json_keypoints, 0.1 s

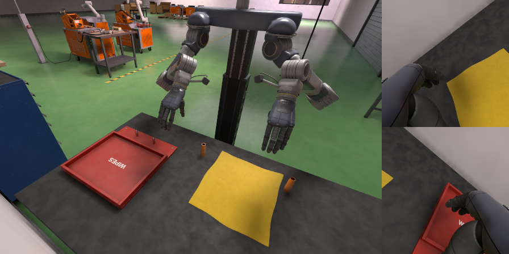R 543 -64 225, 0 0 -100, 100 0 0, 96, tips 15 -12 123, 21 106 124, 4 106 125, -13 107 122, -28 104 102. L 512 299 263, 0 0 -100, -100 -5 0, 96, tips 15 12 123, 21 -106 124, 4 -106 125, -13 -107 122, -28 -104 102. Base. Camera 1064 283 654, -71 -37 -59, -48 88 3
{"right": {"points": [543.3, -63.8, 345.0, 485.1, -64.2, 225.1, 601.1, -64.3, 225.0], "thumb": [15.0, -12.0, 123.1], "index": [21.1, 105.6, 124.2], "middle": [4.0, 106.3, 125.3], "ring": [-12.5, 106.7, 121.6], "little": [-28.2, 104.4, 102.2]}, "left": {"points": [511.9, 299.2, 382.9, 453.6, 296.3, 263.1, 569.5, 302.4, 262.7], "thumb": [15.0, 12.0, 123.1], "index": [21.1, -105.7, 124.2], "middle": [4.0, -106.2, 125.3], "ring": [-12.5, -106.9, 121.5], "little": [-28.1, -104.4, 102.2]}, "base": [0.0, 0.0, 0.000]}

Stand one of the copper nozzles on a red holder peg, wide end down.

{"right": {"points": [541.2, -61.7, 342.4, 483.0, -62.1, 222.4, 599.0, -62.2, 222.3], "middle": [3.9, 105.3, 125.3], "ring": [-12.6, 105.7, 121.6]}, "left": {"points": [512.8, 302.5, 378.5, 454.5, 299.0, 258.7, 570.3, 306.1, 258.4], "middle": [4.0, -105.2, 125.3], "ring": [-12.5, -105.9, 121.5]}}
